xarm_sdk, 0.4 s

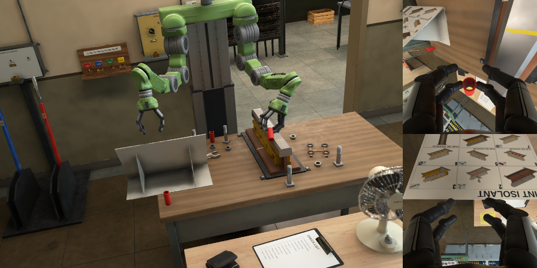R 596 -397 324, 31 0 -95, 0 100 0, 54, tips 18 -35 147, 18 35 147, -18 35 147, -18 -35 147. L 590 148 211, 27 -56 -78, 0 82 -58, 44, tips 19 30 146, 18 -30 146, -18 -19 145, -18 18 144. Base. Camera 2118 -329 1099, -87 9 -48, 16 98 -12
right.set_servo_cartesian([596.3, -397.0, 324.0, -179.8, 17.9, 180.0])
right.set_gripper_position(366)
right.move_thumb(18.5, -34.9, 146.6)
right.move_index(18.4, 35.4, 146.6)
right.move_middle(-18.4, 35.2, 147.1)
right.move_ring(-18.4, -35.2, 147.0)
left.set_servo_cartesian([589.9, 148.1, 210.6, -143.6, 12.7, -170.9])
left.set_gripper_position(295)
left.move_thumb(18.5, 29.9, 146.4)
left.move_index(18.4, -30.0, 146.4)
left.move_middle(-18.4, -19.0, 144.5)
left.move_ring(-18.4, 18.3, 144.2)
base.move(0.0, 0.0, 0.0)

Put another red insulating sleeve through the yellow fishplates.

right.set_gripper_position(365)
right.move_thumb(18.5, -35.1, 146.6)
right.move_index(18.4, 35.3, 146.5)
right.move_middle(-18.4, 35.4, 147.1)
right.move_ring(-18.4, -35.0, 146.5)
left.set_servo_cartesian([558.7, 237.3, 207.3, -157.4, 25.8, -209.9])
left.set_gripper_position(294)
left.move_thumb(18.5, 30.0, 146.4)
left.move_index(18.4, -30.2, 146.5)
left.move_middle(-18.4, -1.3, 136.8)
left.move_ring(-18.4, 1.0, 136.8)
